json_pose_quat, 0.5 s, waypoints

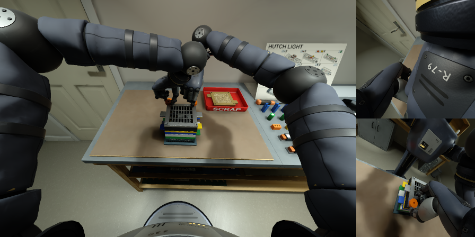R 503 -64 153, -1 1 -100, -95 31 1, 11, tips 15 28 124, 15 65 125, 6 43 72, -10 40 64, -21 39 58. L 508 37 154, 0 0 -100, -63 -78 0, 9, tips 16 -30 123, 16 -64 125, 6 -44 70, -10 -40 62, -21 -39 56. Base. Head 0 48. Camera 130 0 466, 67 0 -74, 0 -100 0
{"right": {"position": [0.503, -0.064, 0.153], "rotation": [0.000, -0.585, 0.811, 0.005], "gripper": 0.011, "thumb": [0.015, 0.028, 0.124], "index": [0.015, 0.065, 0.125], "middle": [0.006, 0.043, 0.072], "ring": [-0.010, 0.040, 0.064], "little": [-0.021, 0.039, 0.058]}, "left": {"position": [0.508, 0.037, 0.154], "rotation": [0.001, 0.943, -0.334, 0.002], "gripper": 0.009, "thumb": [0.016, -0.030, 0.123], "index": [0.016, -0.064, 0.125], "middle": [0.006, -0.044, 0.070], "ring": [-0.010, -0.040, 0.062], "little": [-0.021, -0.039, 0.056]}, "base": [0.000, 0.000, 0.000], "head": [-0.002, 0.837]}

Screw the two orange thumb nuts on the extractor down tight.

{"right": {"position": [0.504, -0.065, 0.154], "rotation": [0.001, -0.107, 0.994, 0.003], "gripper": 0.000, "thumb": [0.017, 0.036, 0.122], "index": [0.017, 0.056, 0.123], "middle": [0.006, 0.043, 0.066], "ring": [-0.010, 0.040, 0.059], "little": [-0.021, 0.039, 0.054]}, "left": {"position": [0.507, 0.037, 0.154], "rotation": [0.000, 0.656, -0.755, -0.003], "gripper": 0.000, "thumb": [0.016, -0.038, 0.121], "index": [0.017, -0.055, 0.123], "middle": [0.007, -0.044, 0.064], "ring": [-0.010, -0.041, 0.057], "little": [-0.021, -0.041, 0.052]}}
